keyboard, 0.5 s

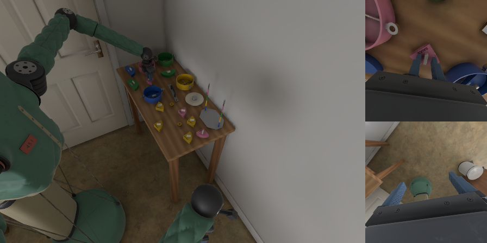R 76 804 206, 0 100 0, 6 0 -100, 110. L -229 1087 1297, 0 100 0, 58 -1 -81, 26. Base. Camera 1129, 1 78 63, 100 -2 0

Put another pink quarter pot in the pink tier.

R> a1 L> a1 f3 x26
